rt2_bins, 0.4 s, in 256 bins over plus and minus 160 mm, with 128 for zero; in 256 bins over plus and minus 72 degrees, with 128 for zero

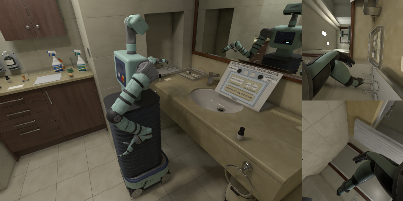R -211 -230 234, -71 62 -34, -60 -78 -18, 81, tips 13 -10 103, 18 89 104, 3 90 105. L 529 430 526, 59 49 -64, -80 41 -43, 46, tips 13 -10 104, 18 -68 105, 3 -69 105. Base. Camera -316 -998 1028, 36 79 -50, 89 -45 -6

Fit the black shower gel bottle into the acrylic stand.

0 128 128 128 128 128 128 0 128 128 128 128 128 128 128 128 128 122 127 123 114 130 132 109 128 128 128 128 128 128 128 128 128 128 128 128
